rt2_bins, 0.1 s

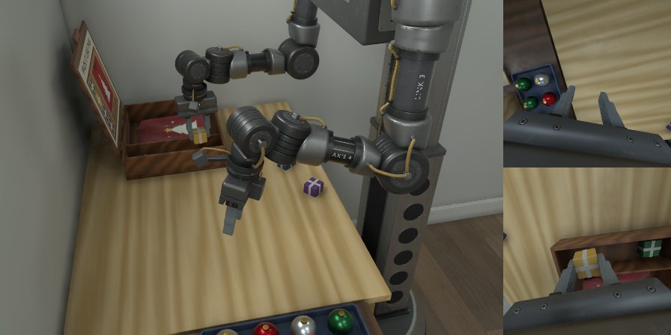R 426 -201 874, 0 0 -100, 100 6 0, 38. L 423 279 952, 21 0 -98, -49 -87 -10, 44. Base. Camera 545 1004 1610, -18 -79 -58, -97 24 -2

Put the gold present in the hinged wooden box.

0 141 125 128 128 129 124 174 128 128 128 128 128 128 152 128 128 128
